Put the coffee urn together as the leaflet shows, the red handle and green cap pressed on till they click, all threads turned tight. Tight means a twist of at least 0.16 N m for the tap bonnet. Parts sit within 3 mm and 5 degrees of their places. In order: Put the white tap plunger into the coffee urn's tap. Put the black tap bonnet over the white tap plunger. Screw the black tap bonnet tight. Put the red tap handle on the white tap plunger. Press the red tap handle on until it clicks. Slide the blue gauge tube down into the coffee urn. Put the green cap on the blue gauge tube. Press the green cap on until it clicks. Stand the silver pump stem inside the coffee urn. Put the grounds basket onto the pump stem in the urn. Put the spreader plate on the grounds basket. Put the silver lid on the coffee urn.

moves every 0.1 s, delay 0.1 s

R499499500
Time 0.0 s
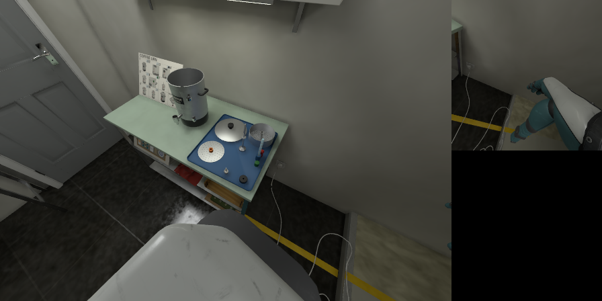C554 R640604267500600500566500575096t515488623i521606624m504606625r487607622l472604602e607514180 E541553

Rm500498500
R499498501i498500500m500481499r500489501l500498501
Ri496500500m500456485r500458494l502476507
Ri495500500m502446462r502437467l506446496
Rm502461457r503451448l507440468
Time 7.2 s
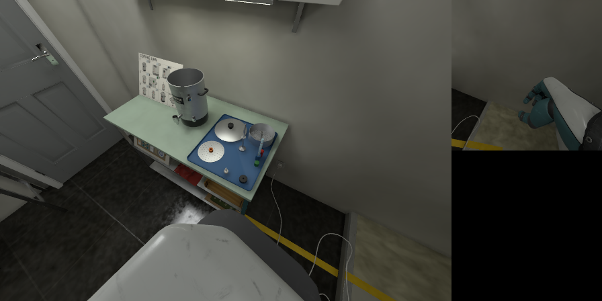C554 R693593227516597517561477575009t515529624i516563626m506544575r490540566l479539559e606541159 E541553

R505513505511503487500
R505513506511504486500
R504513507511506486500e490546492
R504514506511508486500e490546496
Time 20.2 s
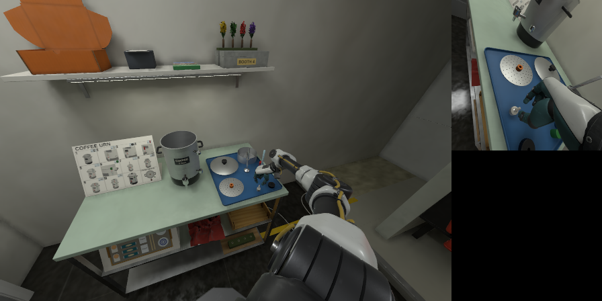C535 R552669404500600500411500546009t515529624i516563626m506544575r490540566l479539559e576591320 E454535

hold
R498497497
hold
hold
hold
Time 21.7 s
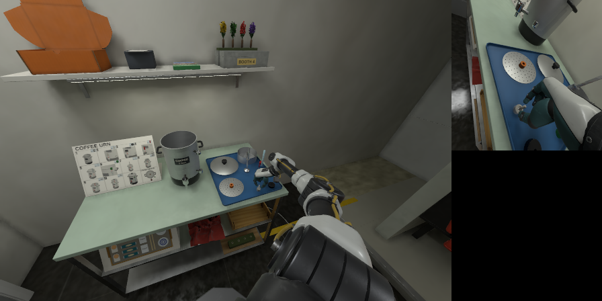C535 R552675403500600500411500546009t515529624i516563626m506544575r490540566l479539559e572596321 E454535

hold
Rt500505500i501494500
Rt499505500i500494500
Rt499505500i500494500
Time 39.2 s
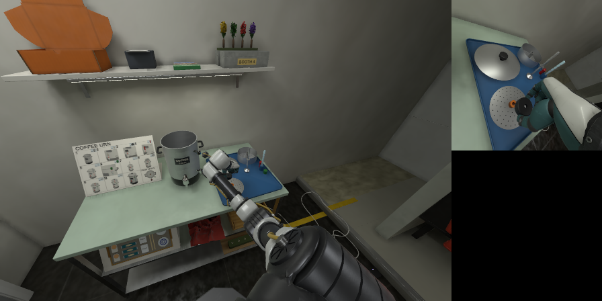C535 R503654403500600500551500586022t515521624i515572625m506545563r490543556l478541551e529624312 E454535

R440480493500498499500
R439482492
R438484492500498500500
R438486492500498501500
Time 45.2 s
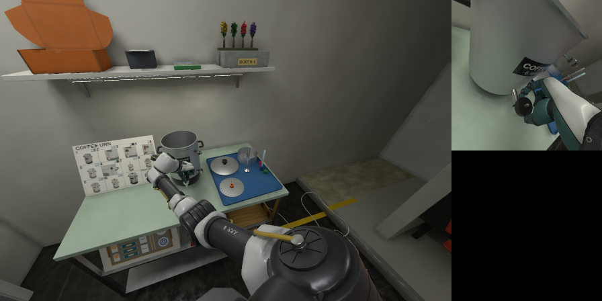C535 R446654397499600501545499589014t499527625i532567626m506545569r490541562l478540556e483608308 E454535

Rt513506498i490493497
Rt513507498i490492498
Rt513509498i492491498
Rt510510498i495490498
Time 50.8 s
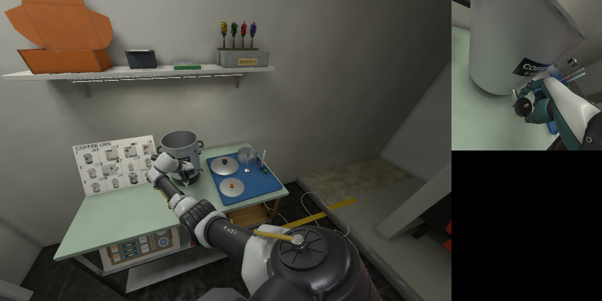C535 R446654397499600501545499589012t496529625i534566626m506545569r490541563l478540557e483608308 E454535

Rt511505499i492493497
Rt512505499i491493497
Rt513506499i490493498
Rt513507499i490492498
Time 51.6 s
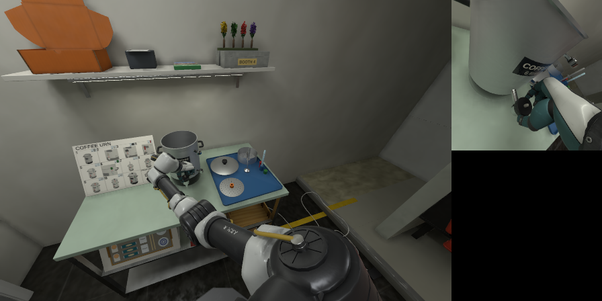C535 R446654397499600501545499589022t515521625i515572626m506545569r490541563l478540557e483608308 E454535

Rt502496499i499505500
Rt499496500i501504500
Rt491498500i508502500
Rt483503500i516497500
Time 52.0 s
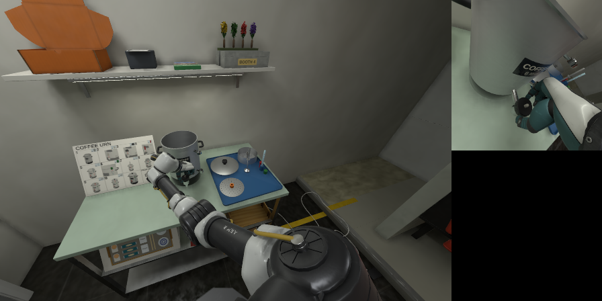C535 R446654397499600501545499589029t516517625i515577626m506545569r490541563l478540557e483608308 E454535

Rt480508500i518493500
Rt487509500i513491500
Rt497510500i504491499
Rt505511500i497490498
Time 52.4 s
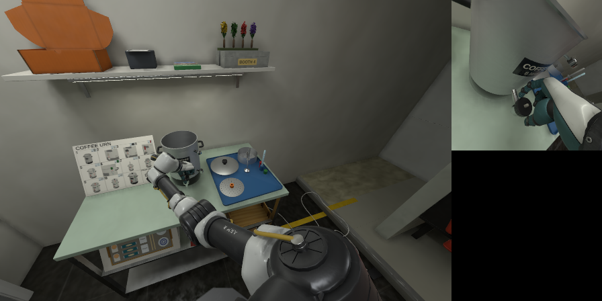C535 R446654397499600501545499589017t495524625i535569626m506545569r490541563l478540557e483608308 E454535

Rt507511500i493489498
Rt509507500i494491498
Rt509506500i494492498
Rt510505500i493493498
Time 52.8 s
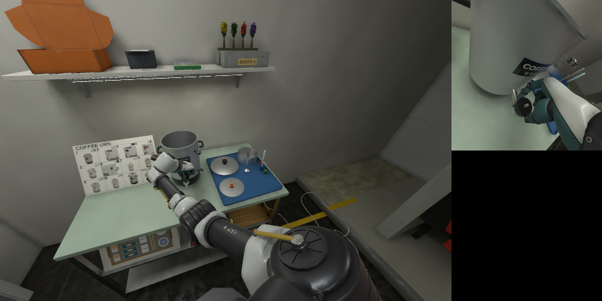C535 R446654397499600501545499589012t498528625i533566626m506545569r490541563l478540557e483608308 E454535

Rt511505499i491494498
Rt513506499i491494498
Rt513507498i490493497
Rt513508498i491492498
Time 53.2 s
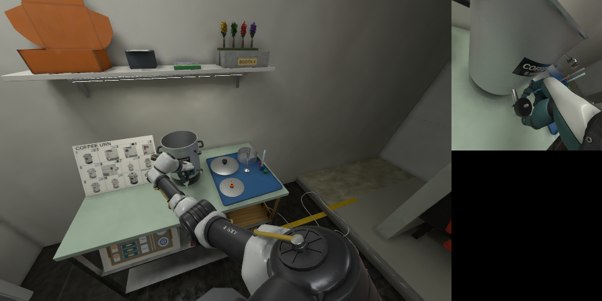C535 R446654397499600501545499589020t505523625i525571626m506545569r490541563l478540557e483608308 E454535

Rt512510498i493491498
Rt510511498
Rt505500500i498501500
Rt503496499i498504500
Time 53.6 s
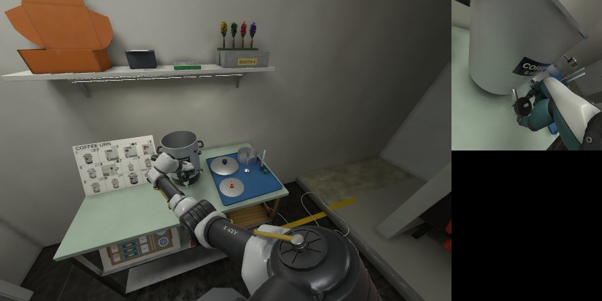C535 R446654397499600501545499589023t515521625i515573625m506545569r490541563l478540557e483609308 E454535

Ri499504500
Rt495498500i504502500
Rt486501500i513499500
Rt480506500i518494500
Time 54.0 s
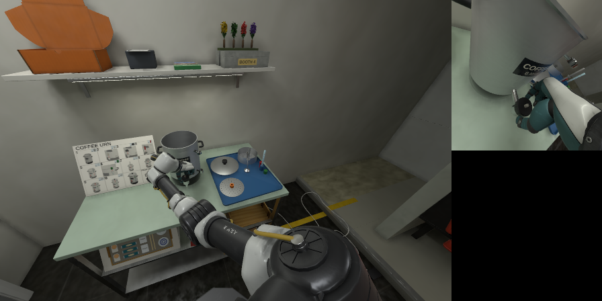C535 R446654397499600501545499589028t514517625i517576626m506545569r490541563l478540557e483608308 E454535

Rt483508500i517492500
Rt492509500i507492500
Rt502511500i499490499
Rt507512500i494489498
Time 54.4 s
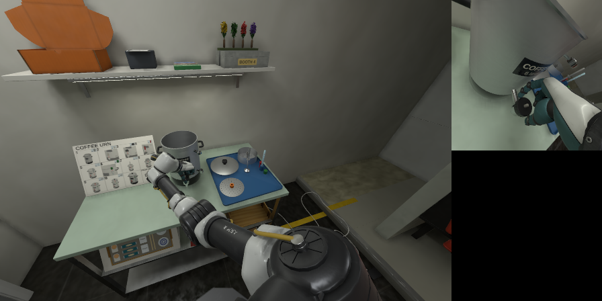C535 R446654397499600501545499589015t495526625i535567626m506545569r490541563l478540557e483608308 E454535

Rt509507500i494491498
Ri494492498
Rt509505500i493493498
Rt510505499i492493497
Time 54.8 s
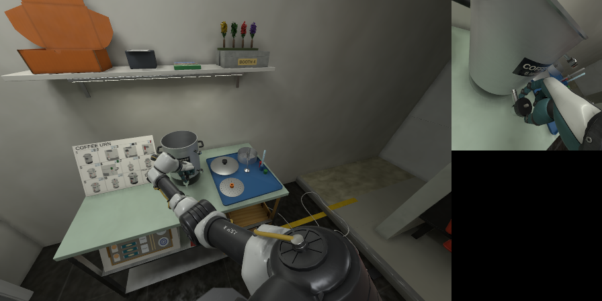C535 R446654397499600501545499589013t498528625i532566626m506545569r490541563l478540557e483608308 E454535

Rt512505499i491494498
Rt513506499i491493498
Rt513508498i491492498
Rt513509498i492491498
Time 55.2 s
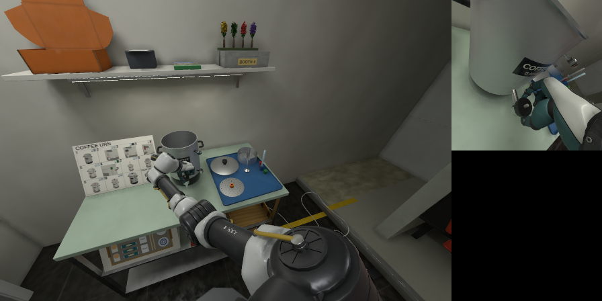C535 R446654397499600501545499589021t507522625i523571626m506545569r490541563l478540557e483608308 E454535

Rt511511498
Rt505501500i496500500
Rt503498500i498503500
Rt503497500i499505500
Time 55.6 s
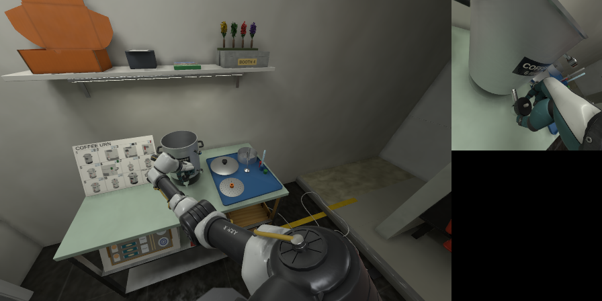C535 R446654397499600501545499589024t516520625i514573626m506545569r490541563l478540557e483609308 E454535

Rt499497499i502503499
Rt489499499i509501499
Rt481504500i516496500
Rt480508500i518493500
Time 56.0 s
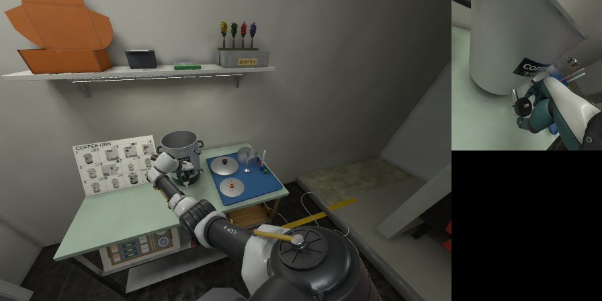C535 R446654397499600501545499589028t510517625i520576625m506545569r490541563l478540557e483608308 E454535

Rt488509500i511491500
Rt498510500i502491500
Rt506512500i496489499
Rt508511500i494489498
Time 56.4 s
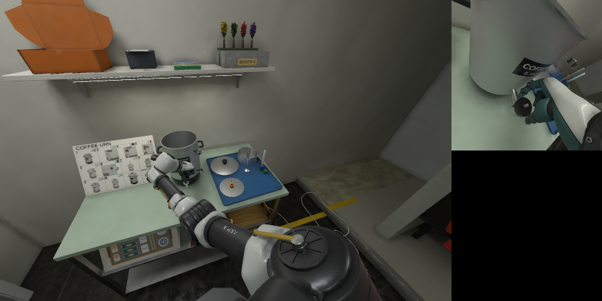C535 R446654397499600501545499589013t495527625i534567626m506545569r490541563l478540557e483608308 E454535

Rt509506500i494492498
Rt510505500i494493498
Rt511504500i493493498
Rt512505499i492493497
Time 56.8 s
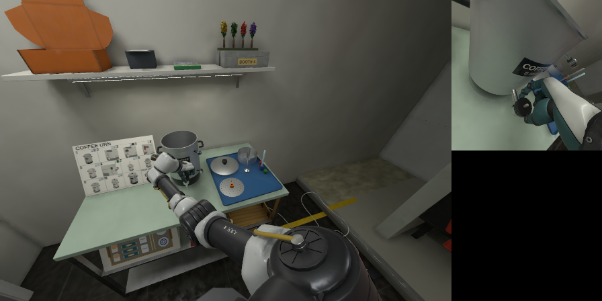C535 R446654397499600501545499589014t499527625i531567626m506545569r490541563l478540557e483608308 E454535

Rt512506499i490494498
Rt513507498i490493497
Rt513508498i491492498
Rt512510498i494491498
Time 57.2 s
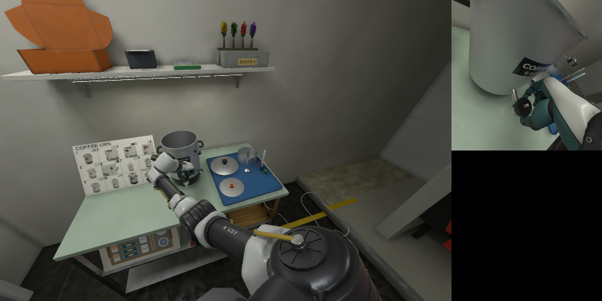C535 R446654397499600501545499589021t509522625i520572626m506545569r490541563l478540557e483608308 E454535

Rt509511498
Rt504499499i497501500
Rt503496499i498504500
Rt501496500i499504500
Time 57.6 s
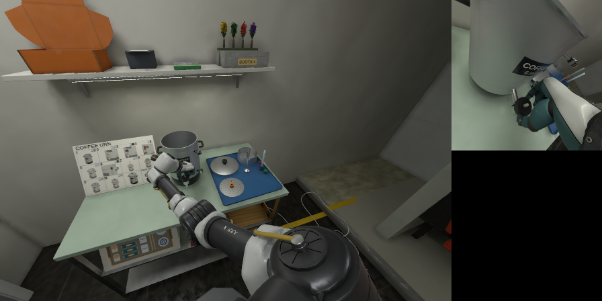C535 R446654397499600501545499589023t516520625i515573625m506545569r490541563l478540557e483609308 E454535

Rt493498500i506502500
Rt484502500i514498500
Rt480507500i519494500
Rt485509500i515492500
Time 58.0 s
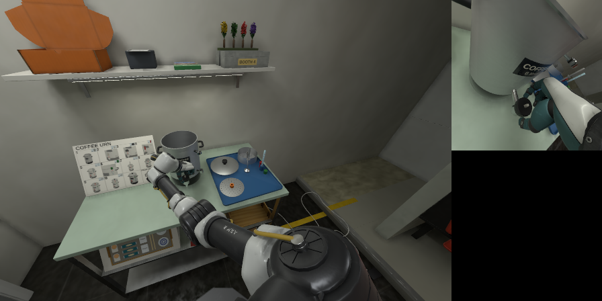C535 R446654397499600501545499589027t505518625i524575626m506545569r490541563l478540557e483608308 E454535

Rt494509500i506491499
Rt503511500i497490499
Rt508512500i494489498
Rt509507500i494491498
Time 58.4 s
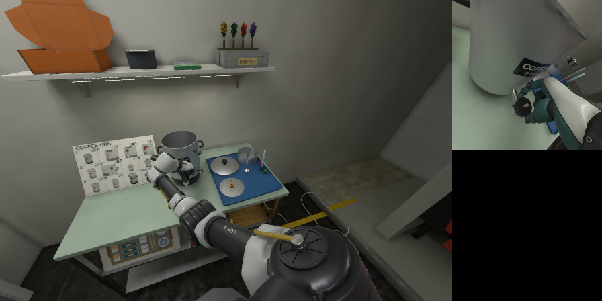C535 R446654397499600501545499589012t496528625i534566626m506545569r490541563l478540557e483608308 E454535

Rt509506500i494492498
Rt510505500i493493498
Rt511505500i492493498
Rt513505499i491493498
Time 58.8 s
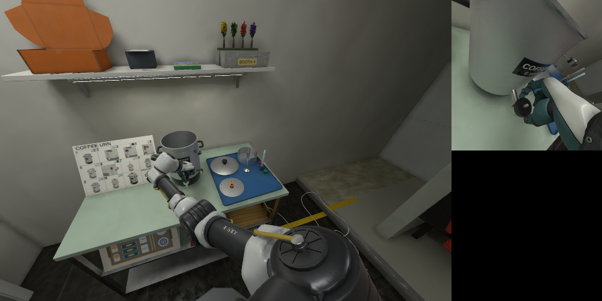C535 R446654397499600501545499589015t500527625i530568626m506545569r490541563l478540557e483608308 E454535

Rt513506498i490493497
Rt514507498i491492498
Rt512509498i492491498
Rt510511498
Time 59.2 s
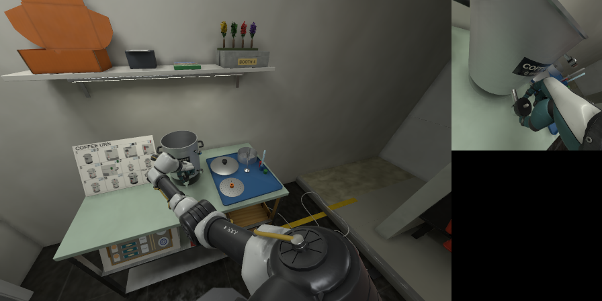C535 R446654397499600501545499589022t509522625i520572626m506545569r490541563l478540557e483608308 E454535

Rt505500500i497500500
Rt503497500i499503500
Rt502496500i499504500
Rt497497500i503503500
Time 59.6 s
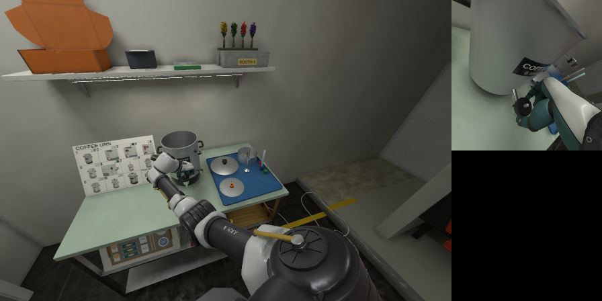C535 R446654397499600501545499589026t517519625i514575626m506545569r490541563l478540557e483608308 E454535

Rt488500500i511500500
Rt481505500i518495500
Rt481508499i517492499
Rt490509499i509491499
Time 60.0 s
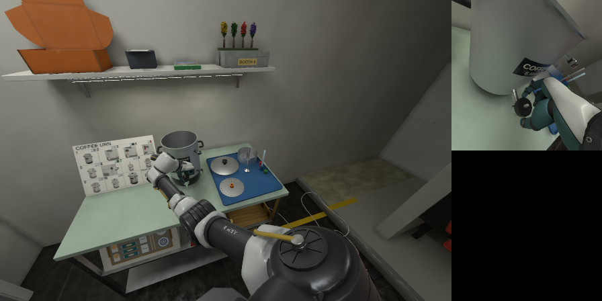C535 R446654397499600501545499589024t501520625i529574626m506545569r490541563l478540557e483608308 E454535

Rt500510500i500491499
Rt507511500i495489499
Rt508510500i494490499
Rt508506500i494492498
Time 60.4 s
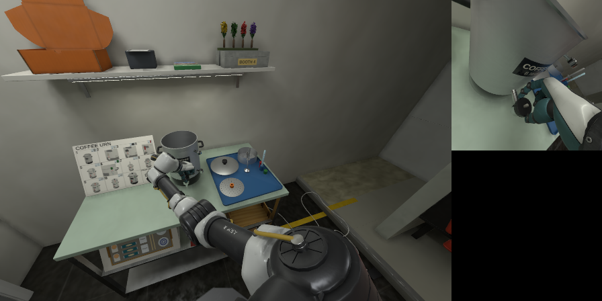C535 R446654397499600501545499589012t497528625i533566626m506545569r490541563l478540557e483608308 E454535

Rt509506500i493493498
Rt511505500i493493498
Rt512505499i492494498
Rt513506498i491493497
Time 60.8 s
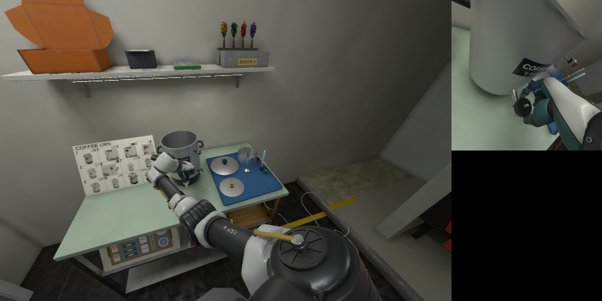C535 R446654397499600501545499589016t501525625i529568626m506545569r490541563l478540557e483608308 E454535

Rt514507498i490493497
Rt513509498i491491498
Rt511510498i494491498
Rt508511498
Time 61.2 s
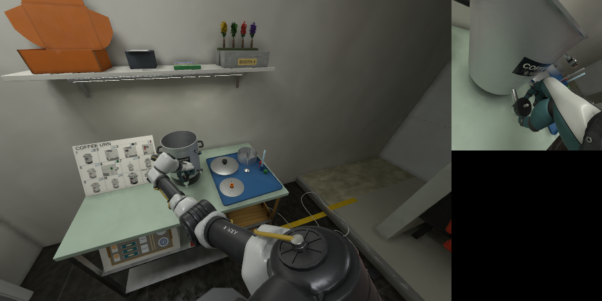C535 R446654397499600501545499589022t513521625i516572625m506545569r490541563l478540557e483609308 E454535

Rt504499500i498502500
Rt503496499i499505500
Rt500496500i501504500
Rt492498500i508502500
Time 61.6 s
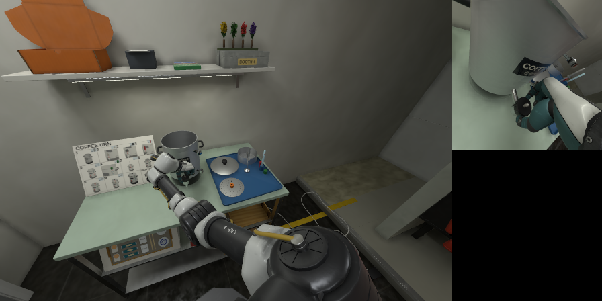C535 R446654397499600501545499589027t517518624i514575625m506545569r490541563l478540557e483608308 E454535

Rt483503500i516497500
Rt480508500i518493500
Rt486509500i512491500
Rt496510500i503491500
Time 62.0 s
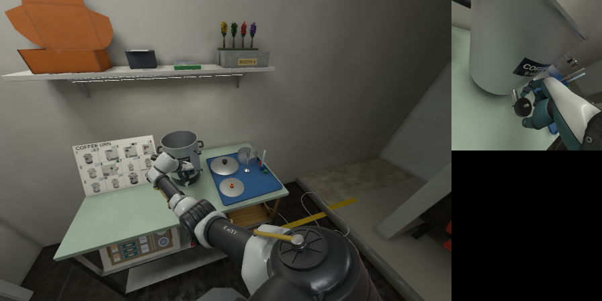C535 R446654397499600501545499589022t497521625i532572626m506545569r490541563l478540557e483608308 E454535

Rt505511500i497490499
Rt508512500i494489498
Rt508507500i494492498
Rt509506500
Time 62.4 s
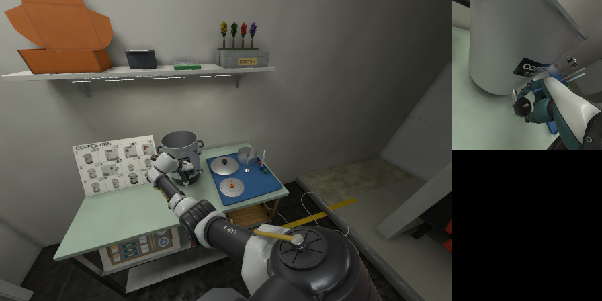C535 R446654397499600501545499589011t497529625i533566626m506545569r490541563l478540557e483608308 E454535

Rt510505500i493493498
Rt511505499i492494498
Rt513505498i491494497
Rt513506498i490493497
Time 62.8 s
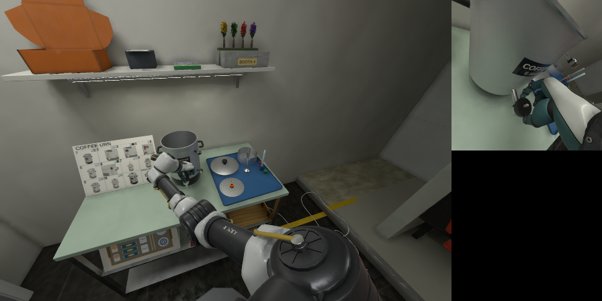C535 R446654397499600501545499589017t502525625i527569626m506545569r490541563l478540557e483608308 E454535

Rt513508498i491492498
Rt512510498i493491498
Rt510511498
Rt504500500i497501500
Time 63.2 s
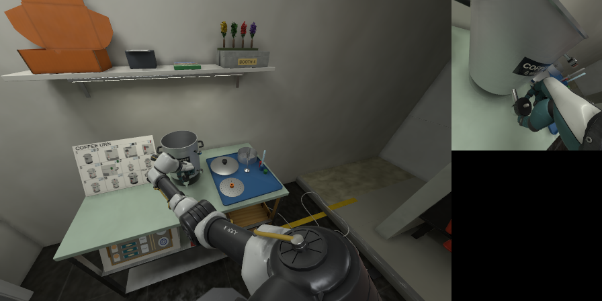C535 R446654397499600501545499589023t513521625i517572625m506545569r490541563l478540557e483609308 E454535

Rt502497499i498504500
Rt501496499i499504500
Rt495498500i504503500
Rt486501500i513499500
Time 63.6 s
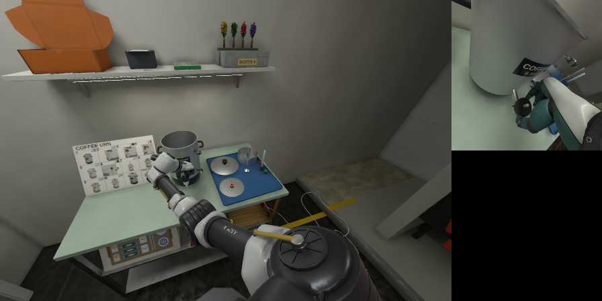C535 R446654397499600501545499589028t517517624i514576625m506545569r490541563l478540557e483608308 E454535

Rt481506500i519494500
Rt483508500i517492500
Rt492509500i507492499
Rt501511500i498490499
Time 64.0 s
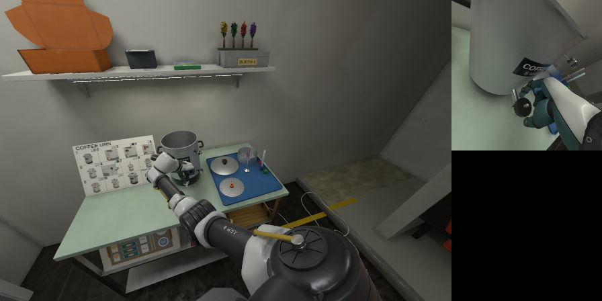C535 R446654397499600501545499589021t497521625i533571626m506545569r490541563l478540557e483608308 E454535

Rt507512500i494489498
Rt509507501i494491499
Rt509506500
Rt510505500i493493498
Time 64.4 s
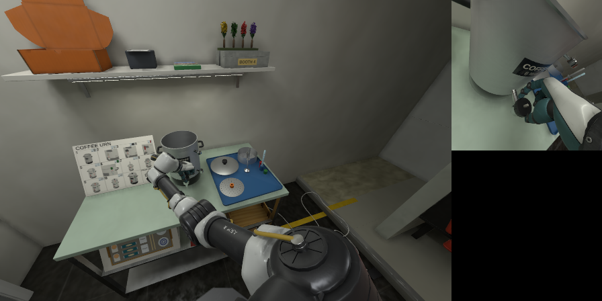C535 R446654397499600501545499589012t497528625i533566626m506545569r490541563l478540557e483608308 E454535

Rt511505499i492493497
Rt512505498i491493497
Rt512506498i490493497
Rt513508498i491492498
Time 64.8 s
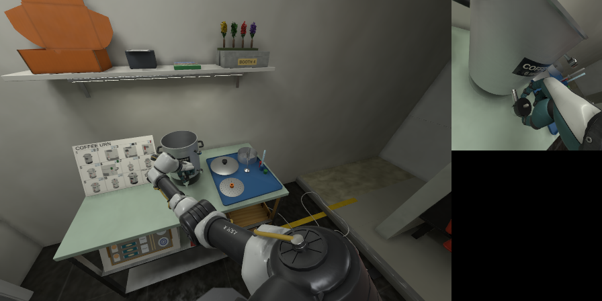C535 R446654397499600501545499589019t504523625i526570626m506545569r490541563l478540557e483608308 E454535

Rt512509498i492491498
Rt510511498
Rt505500500i496500500
Rt503498500i498503500
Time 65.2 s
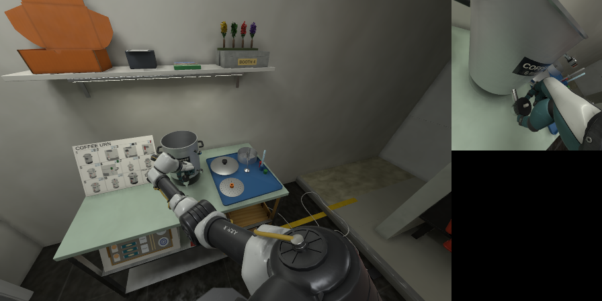C535 R446654397499600501545499589022t515521625i515572625m506545569r490541563l478540557e483609308 E454535

Rt502496500i499504500
Rt498497500i502503500
Rt490499500i510501500
Rt482504500i517496500
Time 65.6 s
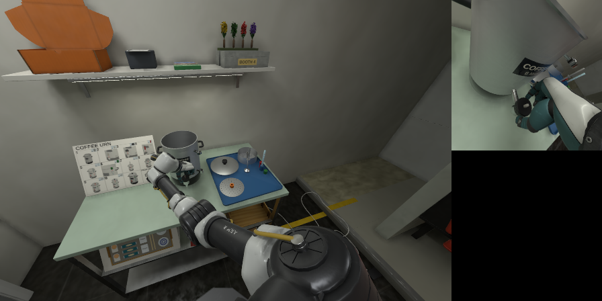C535 R446654397499600501545499589028t517517625i514576625m506545569r490541563l478540557e483608308 E454535

Rt481508500i518492500
Rt488509500i511491500
Rt498510499i502491499
Rt505511500i495490499
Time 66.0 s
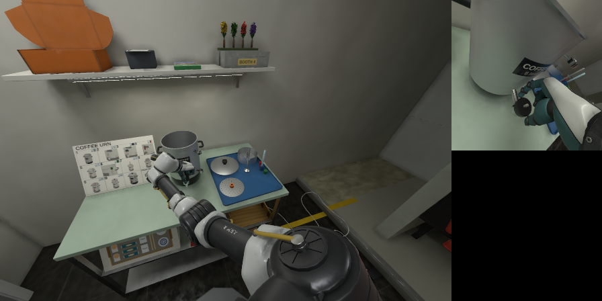C535 R446654397499600501545499589017t495525625i535568626m506545569r490541563l478540557e483608308 E454535

Rt507511500i493489498
Rt509506500i494492498
Rt510506500i494492498
Rt511505500i493493498
Rt511505499i491493497
